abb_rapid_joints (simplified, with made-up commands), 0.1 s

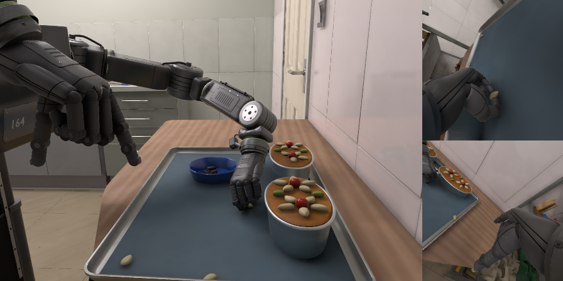R joints 117 88 -95 132 82 -76 39, 418 -310 1165, 0 0 -100, 99 13 0, 61, tips 12 -11 103, 13 89 104, 5 36 62, -8 33 55, -18 33 50. L joints 75 30 -91 74 116 -56 -89, 554 54 929, 24 -10 -97, 42 91 0, 5, tips 14 -26 91, 15 -51 92, 5 -37 62, -8 -34 55, -18 -32 50. Torso joints 785. Base. Camera 607 -600 1273, -19 94 -28, 98 19 -2
T_ROB_R: MoveAbsJ [116.7,87.9,-95.4,132.2,82.2,-75.5,38.9], v10, fine, tool0;
T_ROB_R: g_MoveTo 60.8;
T_ROB_R: Set_thumb [12.5,-10.6,103.1];
T_ROB_R: Set_index [13.1,89.1,103.8];
T_ROB_R: Set_middle [5.2,36.3,62.0];
T_ROB_R: Set_ring [-8.2,33.2,55.1];
T_ROB_R: Set_little [-18.1,33.1,49.6];
T_ROB_L: MoveAbsJ [74.9,29.9,-91.4,73.8,115.7,-55.9,-89.3], v10, fine, tool0;
T_ROB_L: g_MoveTo 5.0;
T_ROB_L: Set_thumb [14.2,-26.1,90.8];
T_ROB_L: Set_index [15.0,-50.6,91.9];
T_ROB_L: Set_middle [5.2,-36.7,62.4];
T_ROB_L: Set_ring [-8.2,-34.0,55.5];
T_ROB_L: Set_little [-17.9,-32.5,50.3];
Set_torso [784.6];
Set_base [0.0,0.0,0.0];

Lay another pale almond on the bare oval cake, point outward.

T_ROB_R: MoveAbsJ [116.8,88.0,-95.4,132.2,82.3,-75.6,38.8], v10, fine, tool0;
T_ROB_R: g_MoveTo 60.7;
T_ROB_R: Set_thumb [12.5,-10.1,103.5];
T_ROB_R: Set_index [13.3,88.5,103.9];
T_ROB_R: Set_middle [5.2,36.3,62.2];
T_ROB_R: Set_little [-18.3,33.1,49.2];
T_ROB_L: MoveAbsJ [77.9,31.7,-92.7,76.4,116.5,-55.2,-85.9], v150, fine, tool0;
T_ROB_L: g_MoveTo 1.7;
T_ROB_L: Set_thumb [15.3,-28.1,88.7];
T_ROB_L: Set_index [15.4,-48.2,90.3];
T_ROB_L: Set_middle [5.2,-36.7,59.4];
T_ROB_L: Set_ring [-8.2,-34.0,52.5];
T_ROB_L: Set_little [-17.9,-32.5,48.8];
Set_base [-0.2,0.0,0.0];
